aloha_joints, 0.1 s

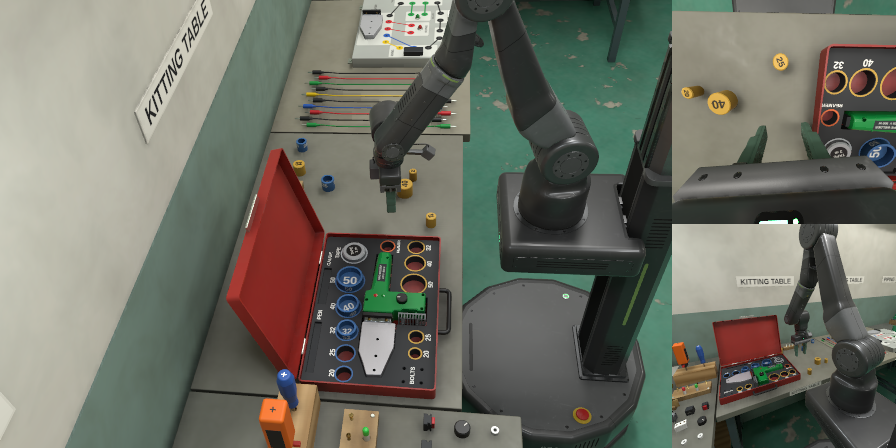R joints -10 34 112 1 34 4, 424 0 91, 0 1 -100, -10 100 1, 48. Torso joints 435. Base. Camera 313 1118 1191, 15 -68 -72, -99 -12 -9
[-0.176, 0.587, 1.958, 0.010, 0.592, 0.071, 0.44, 0.435, 0.000, 0.000, 0.000]

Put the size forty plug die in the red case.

[-0.029, 0.580, 1.980, -0.005, 0.579, -0.168, 0.44, 0.435, 0.000, 0.000, 0.000]
